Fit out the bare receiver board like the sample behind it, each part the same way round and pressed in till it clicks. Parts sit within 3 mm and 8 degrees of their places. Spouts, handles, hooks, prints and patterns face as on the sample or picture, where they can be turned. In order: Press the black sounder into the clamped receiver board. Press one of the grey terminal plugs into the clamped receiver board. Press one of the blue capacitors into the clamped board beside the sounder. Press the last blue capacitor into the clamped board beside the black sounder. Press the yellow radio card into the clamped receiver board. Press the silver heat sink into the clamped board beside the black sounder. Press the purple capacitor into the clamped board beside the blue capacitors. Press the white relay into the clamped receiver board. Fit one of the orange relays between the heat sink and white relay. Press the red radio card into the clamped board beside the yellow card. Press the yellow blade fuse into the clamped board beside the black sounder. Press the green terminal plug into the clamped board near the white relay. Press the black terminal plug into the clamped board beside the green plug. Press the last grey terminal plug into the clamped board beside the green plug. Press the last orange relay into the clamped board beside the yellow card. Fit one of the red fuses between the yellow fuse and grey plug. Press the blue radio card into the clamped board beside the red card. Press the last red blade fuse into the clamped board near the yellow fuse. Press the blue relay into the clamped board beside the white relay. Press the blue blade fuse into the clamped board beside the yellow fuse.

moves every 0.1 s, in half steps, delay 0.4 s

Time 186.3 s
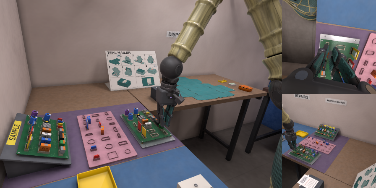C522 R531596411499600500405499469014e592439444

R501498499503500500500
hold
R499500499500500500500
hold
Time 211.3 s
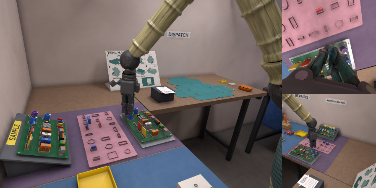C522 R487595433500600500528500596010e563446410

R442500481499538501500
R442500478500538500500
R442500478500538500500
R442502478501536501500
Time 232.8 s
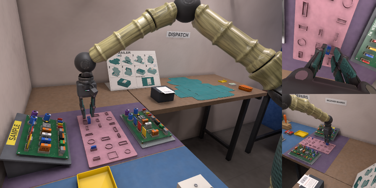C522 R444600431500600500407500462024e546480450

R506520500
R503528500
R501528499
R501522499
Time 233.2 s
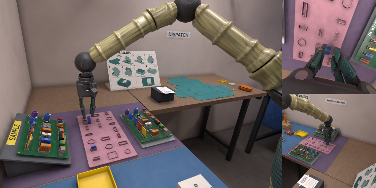C522 R444600431500600500407500462024e546481450

R501514499
R500506500
hold
hold
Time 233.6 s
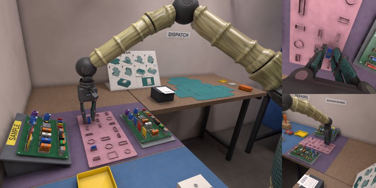C522 R445606431500600500407500462024e545483450

hold
R501498499500500500476
hold
hold
hold
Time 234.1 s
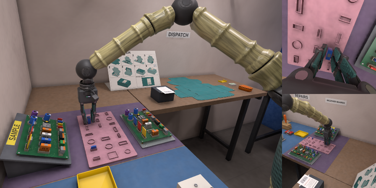C522 R445607431500600500407500462024e544483450

hold
hold
R500492500
R500480500
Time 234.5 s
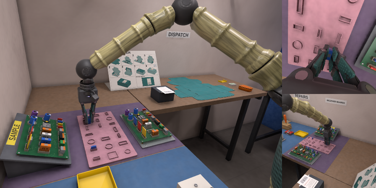C522 R445607431500600500407500462012e545483450

R503468497500502500500
R510458496500506500500
R521458493501512499500
R533464490501518499500e527464499
R544474488500526500500
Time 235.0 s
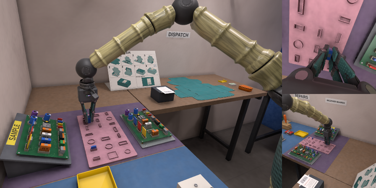C522 R445604431500600500407500463012e546481450

R554478486500532500500
R561482485500536500500
R564484482500538500500
R564486482499540499500
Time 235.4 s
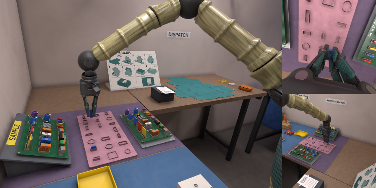C522 R450596430500600500404500473012e552473450

R564488482500538497500
R564490482500538497500
R562490484500538500500
R562492484500538500500
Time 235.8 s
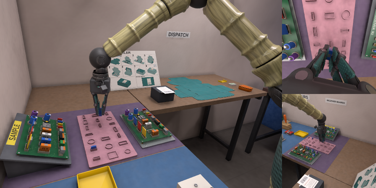C522 R463593426499600500400499500012e560462446

R564492482500538500500
R564492482499538499500
R564492482499538499500
R562494484501538499500
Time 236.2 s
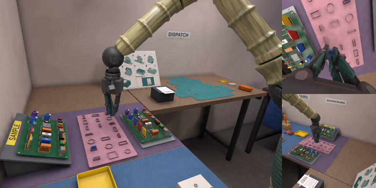C522 R477591423499600500404499529012e567452439

R564496485501538499500
R564498482499538499500
R564500482499540499500
R562504484500538500500
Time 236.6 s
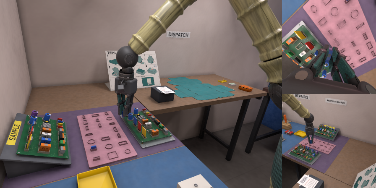C522 R492589419499600500419499559012e575443431

R560508484500536500500
R555514485499534499500
R547520491499528499500
R534528492500520500500
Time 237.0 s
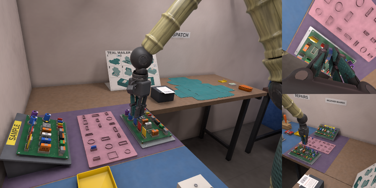C522 R504589416500600500437500578012e581436421

R521532493501512499500
R510534496501506499500
R504532499
R501524501
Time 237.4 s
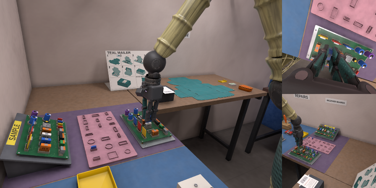C522 R515593413500600500456500590012e582434414

R500508500
hold
hold
hold
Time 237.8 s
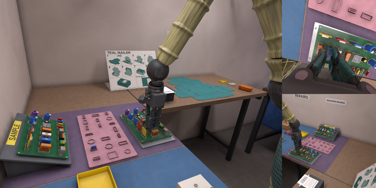C522 R518600413500600501460499592012e577437413

R500502500
R501504499
R500506497
R499508499
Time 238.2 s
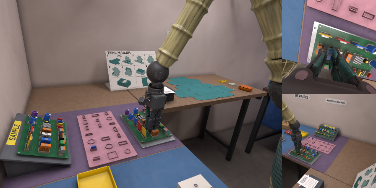C522 R518600413500600501460499592012e577437412

R500510500
R501512499
R500514500
R500518500
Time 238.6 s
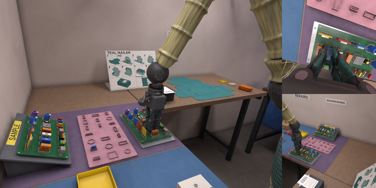C522 R518601412500600501460499592012e576438412

R500522500
R500524500
R500528500
R500532500
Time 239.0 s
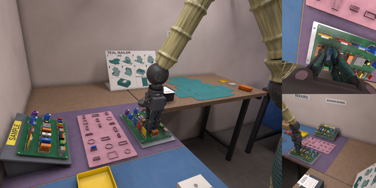C522 R518602412500600501460499592012e575438412

R500532500
R500536500
R499502501
R500502500
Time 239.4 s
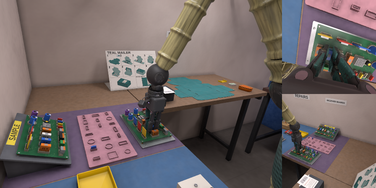C522 R517603412500600501460499592012e574439412

hold
hold
hold
hold
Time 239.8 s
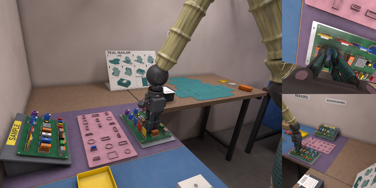C522 R517603412500600500460500592012e575439413

R500500500
hold
hold
hold
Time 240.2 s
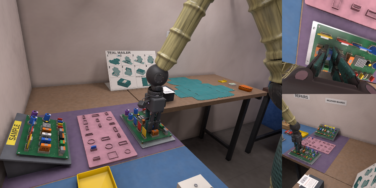C522 R517603412500600501460499592012e574439412

R500500500500500500510
R500500500500500500506
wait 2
R500496500
R501486499
R501472499
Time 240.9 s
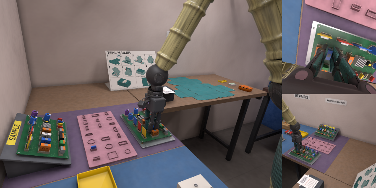C522 R517603413500600501460499592018e574439413

R501462499
R497462497
R480466488
R459472478
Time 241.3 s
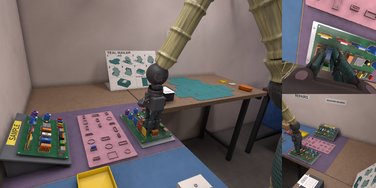C522 R517600413500600501460499592018e577437413

R432482465
R414492455
R406504452
R406510452499502501500
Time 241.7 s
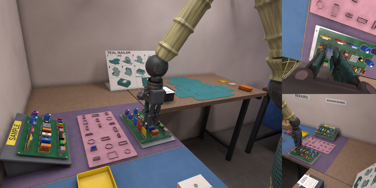C522 R513593410500600501460499592018e581435411

R407514451
R406516452
R406520452
R407520454
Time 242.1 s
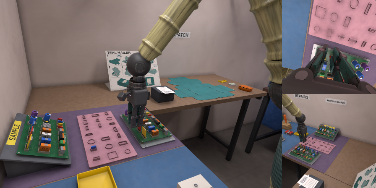C522 R494593400501600501461500592018e569441405

R413520454
R424520460
R445518473
R468514484
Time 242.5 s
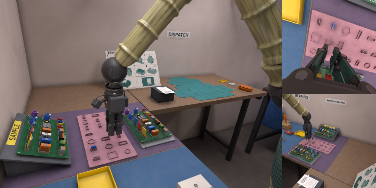C522 R474597390501600500461500592018e556451399

R487506493
R499502499
hold
hold
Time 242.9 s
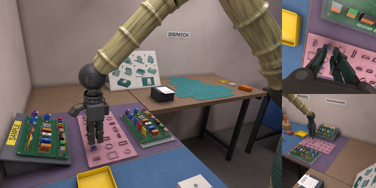C522 R461601384500600500461500592018e548459395

R501510496
R503520494
R501526496
R501524499
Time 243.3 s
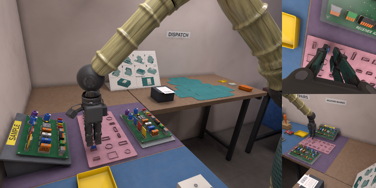C522 R461601384500600500461500592018e547459394

R501514499
hold
hold
hold
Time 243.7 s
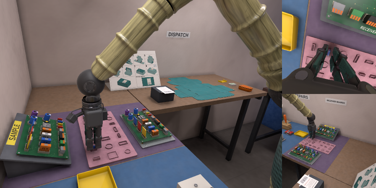C522 R461606383500600500461500592018e545462394

R500500500500500500482
hold
hold
hold
R500498500
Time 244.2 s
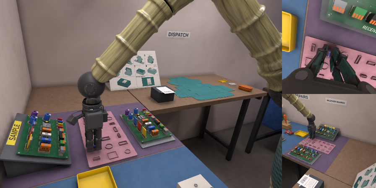C522 R461607383500600500461500592017e545462394

R500492500
R500486500
R500482500
R503478503
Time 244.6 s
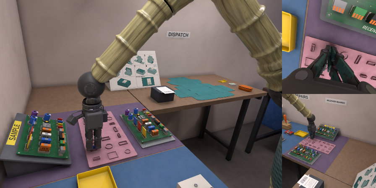C522 R461607383500600500461500592004e545462394

R514474517
R528472537
R545472560
R557472576
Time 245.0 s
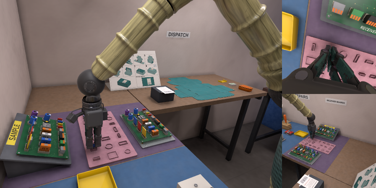C522 R461604383500600500461500592004e547460394

R563472584
R564474586
R566474587
R564476586
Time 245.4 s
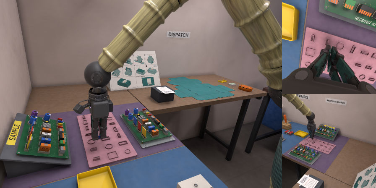C522 R468598393499600500461500592004e554452402

R564478588
R563482587
R563486587
R564494586
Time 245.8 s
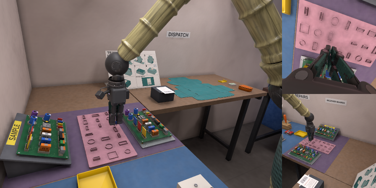C522 R482592411499600500461500592004e566445415

R564504586
R563514587
R557530581
R552542570
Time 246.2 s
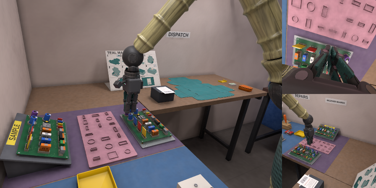C522 R496589430499600500461500592004e578440427

R538542550
R522532531
R511516514
hold
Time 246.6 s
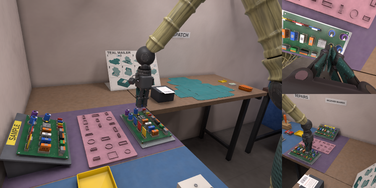C522 R509593448499600499461500592004e584441439

hold
hold
R499500499
R499502499
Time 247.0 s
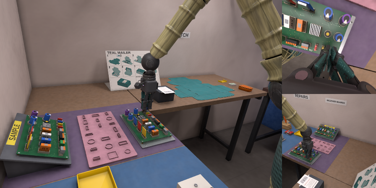C522 R514599454500600500461500592004e583443442

R499506499
R499508499
R501510499
R501510499
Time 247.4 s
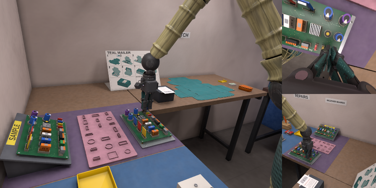C522 R514599454500600500461500592004e583443441

R501510499
R500512500
R500516500
R500520500
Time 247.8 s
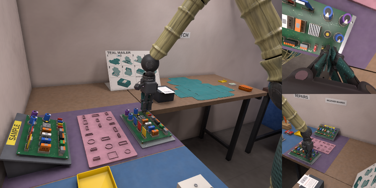C522 R514601454500600500461500592004e581444442

R500522500
R500524500
R500530500
R500534500
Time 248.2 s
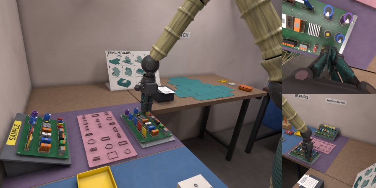C522 R514602454500600500461500592004e580444442

R500536500
R500538500
R499502501
hold
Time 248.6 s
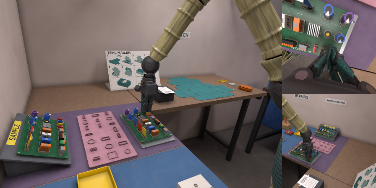C522 R514603454499600501461499592004e579445442

hold
hold
hold
hold
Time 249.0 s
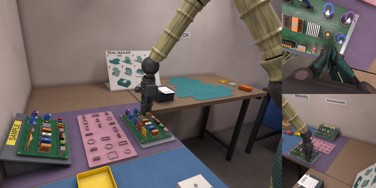C522 R514604454500600500461500592004e580445442

R500500500500500500500
hold
hold
hold
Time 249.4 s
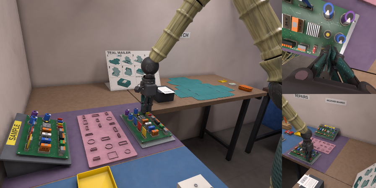C522 R514604454500600500461500592004e579445442

R500500500500500500510
R500500500500500500504
hold
R500494500
R500480500
R501460499
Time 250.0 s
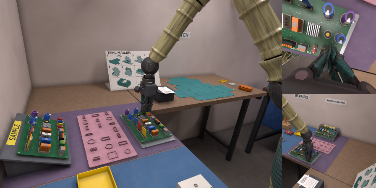C522 R514604454500600500461500592015e580445442

R503442497
R501444499
R500460500
R500480500
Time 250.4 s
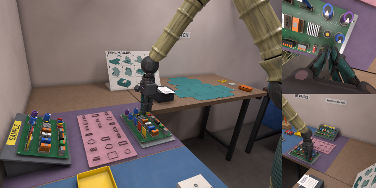C522 R514601454500600500461500592010e583443442

hold
R499498499
hold
R500500500500500500540
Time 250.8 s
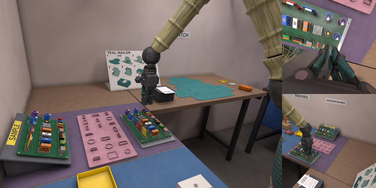C522 R514590454500600500461500592010e589439441

R507492501500500500540
R516478504500500500540
R531456512501500501540
R548434520503500500540
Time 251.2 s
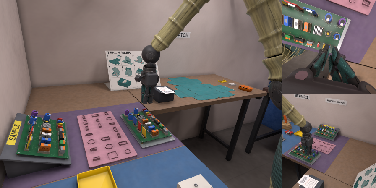C522 R514590454500600500461500592010e589439441

R556422523500500500540
R555424522499500499531
R542442517e564476479
R528462512e525476454
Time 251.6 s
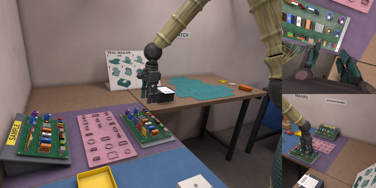C522 R518584456500600500461500592072e600434440

R513480504e500484455
hold
R501500501
hold
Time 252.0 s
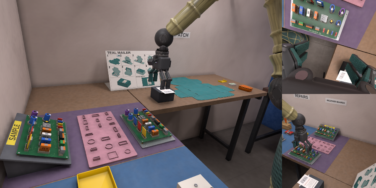C522 R529569461499600500461500592112e614428435

hold
hold
hold
hold
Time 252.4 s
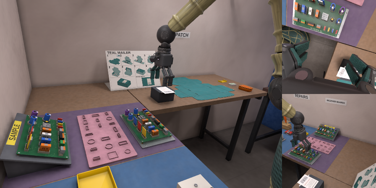C522 R530568461500600500461500592112e614427433

hold
hold
hold
hold
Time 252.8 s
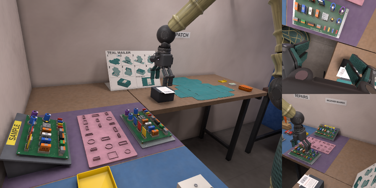C522 R530568461500600500461500592112e613427433

hold
hold
hold
hold
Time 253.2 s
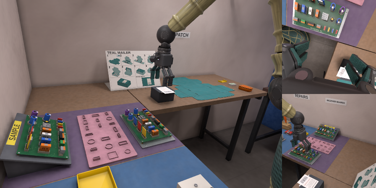C522 R530568461500600500461500592112e613427433

hold
hold
hold
hold
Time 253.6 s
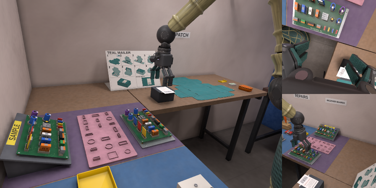C522 R530568461500600500461500592112e613427433

done
